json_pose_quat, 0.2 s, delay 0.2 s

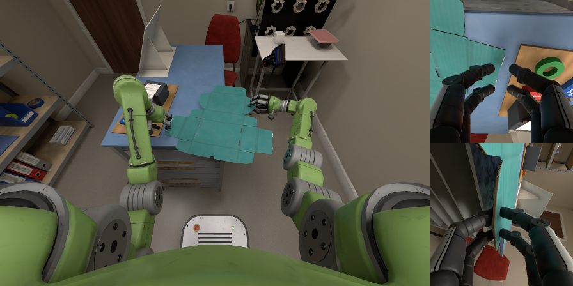R 706 -198 869, 42 87 -27, -3 31 95, 0, tips 18 -9 146, 18 4 145, -18 2 144, -18 -11 145. L 527 237 911, 34 0 -94, 0 100 0, 20, tips 18 18 147, 18 -18 147, -18 -18 147, -18 18 147. Base. Head 0 57. Camera 104 -1 1410, 54 0 -84, 0 -100 0
{"right": {"position": [0.706, -0.198, 0.869], "rotation": [0.182, 0.115, 0.789, 0.575], "gripper": 0.000, "thumb": [0.018, -0.009, 0.146], "index": [0.018, 0.004, 0.145], "middle": [-0.018, 0.002, 0.144], "ring": [-0.018, -0.011, 0.145]}, "left": {"position": [0.527, 0.237, 0.911], "rotation": [0.174, 0.002, 0.985, 0.001], "gripper": 0.020, "thumb": [0.018, 0.018, 0.147], "index": [0.018, -0.018, 0.147], "middle": [-0.018, -0.018, 0.147], "ring": [-0.018, 0.018, 0.147]}, "base": [0.000, 0.000, 0.000], "head": [0.002, 0.998]}

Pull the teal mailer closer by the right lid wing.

{"right": {"position": [0.694, -0.148, 0.862], "rotation": [0.107, 0.056, 0.801, 0.586], "gripper": 0.001, "thumb": [0.018, 0.006, 0.138], "index": [0.018, -0.016, 0.133], "middle": [-0.018, -0.015, 0.134], "ring": [-0.018, 0.008, 0.135]}, "left": {"position": [0.527, 0.238, 0.911], "rotation": [0.174, 0.001, 0.985, 0.000]}}
